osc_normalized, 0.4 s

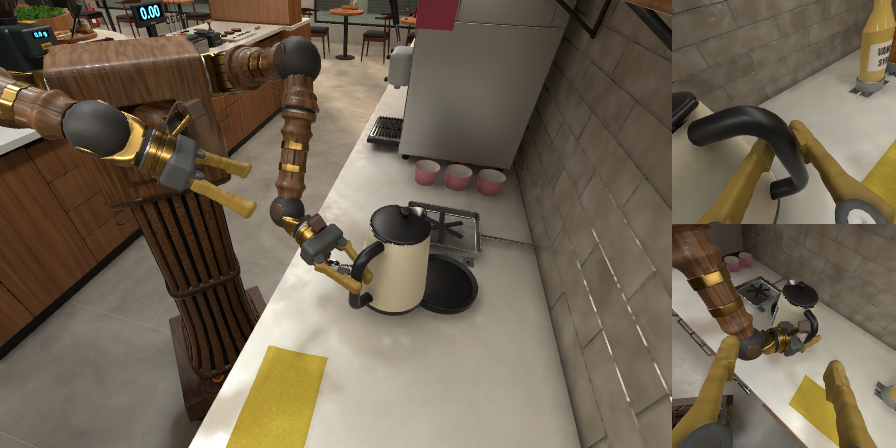R 538 115 350, 19 80 -57, 97 -25 -3, 100. L 680 265 180, 91 30 -27, 31 -95 -3, 15. Camera 1018 23 659, -67 38 -64, 48 88 1

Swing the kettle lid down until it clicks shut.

[0.000, 0.000, 0.000, 0.000, 0.000, 0.000, -0.99, 0.141, 0.428, -0.002, 0.000, -0.006, 0.150, 1.00]
